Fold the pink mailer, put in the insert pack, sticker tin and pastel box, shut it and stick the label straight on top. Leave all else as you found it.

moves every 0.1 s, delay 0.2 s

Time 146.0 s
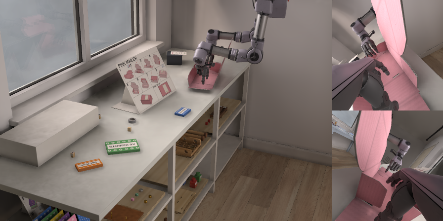C524 R580747981494593465476464410090t515495625i525599626m505599625r484600621l462595607e659693993 L564745914503600509475510404046t515495623i524413623m505456574r489460566l473463559e631693875

R502512498517500495500 L486485475507500498500t500501500i500499500
R500512498515500496500 L487486475507500498500t500504500i500496500
R499512498512500497500 L488487477507500499500t500507500i500494500
R499512499508500498500 L492492486t500509500i501491500
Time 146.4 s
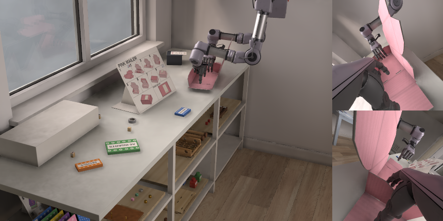C524 R582751981500599488475488404090t515494625i525598626m505599625r484600621l462596607e657693982 L558738904505598519476519405050t515498624i525409625m505456574r489460566l473463560e624689859

R500513499505500498500 L497497494
R502511501t500501499 Li500498500
Rt499504501i500498500m500498501
Rt499511502i500494501m500496502
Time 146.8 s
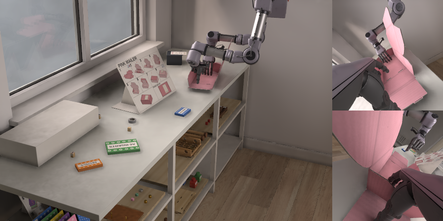C524 R581754981503600498475498403091t516493625i525598626m505599624r484600621l462596606e656692978 L555735900506597523476524406064t515507624i525400625m505456574r489460566l473463560e622687853

Rt499513502
Rt499510502i500497501
Rt499508501
Rm500496501 Lm500500501
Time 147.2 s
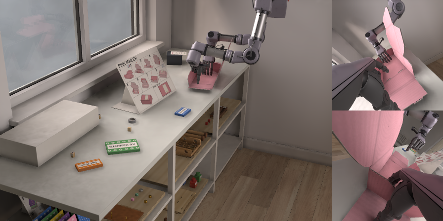C524 R581754981503600498475499403089t516495625i525595626m505601624r484600621l462596606e656692978 L556735900506597523476524406065t515508624i525400626m505456574r489460566l473463560e622687853

Lt500501500i500498500m500499512r500501505l500500501
Lt501503499i500496499m500491531r500499524l501502514
Lt501504499i500496499m500463546r499473550l499490538
Li500497499m500441536r496446549l492457546
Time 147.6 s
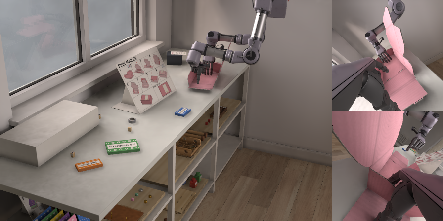C524 R581754981503600498475499403089t516494625i525595626m505601624r484600621l462596606e656692978 L556735900506597523476524406067t515509624i526398625m505456590r489462575l473464564e622687853

Lm500449516r495438526l487437526
Lt500501500m500475501r497466505l490453505
Lm500491499r498484498l495476494
Lm500497500r499493499l498491496
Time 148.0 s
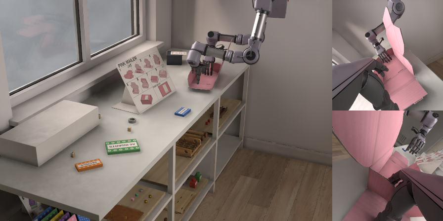C524 R581754981503600498475499403089t516494625i525595626m505601624r484600621l462596606e656692978 L556735900506597523476524406096t515512623i526395624m505397626r485401623l462406607e622687853

Rt499507502i500499500 L502501500502497498500m500499500r500495499l499496498
Rt499506502 L504502501506493494500t500499500
L507503501510490491500i500501501m500501500r500501500
Rt499510501i500498500m500495501 L508503502511489491500
